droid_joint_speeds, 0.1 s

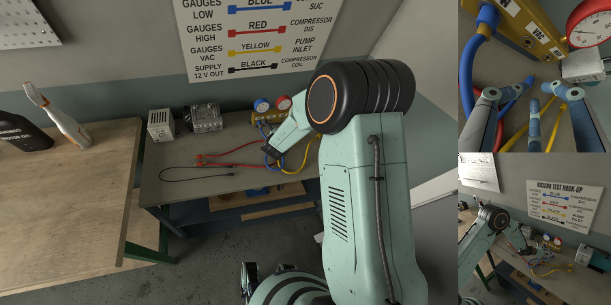R joints -10 39 114 44 -42 43, 609 -2 49, 77 -32 -55, -9 -91 41, 26, tips 0 -21 146, 18 11 147, -18 11 146. Torso joints 278. Base. Camera 45 214 667, 58 3 -82, 6 -100 0

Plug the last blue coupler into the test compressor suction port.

[0.09, 0.13, -0.15, -0.15, 0.15, 0.06, 0.82, 0.000, 0.000, 0.000, 0.000, 0.000, 0.000, 0.000, 0.000, 0.000, 0.000, 0.000, 0.000, 0.00]
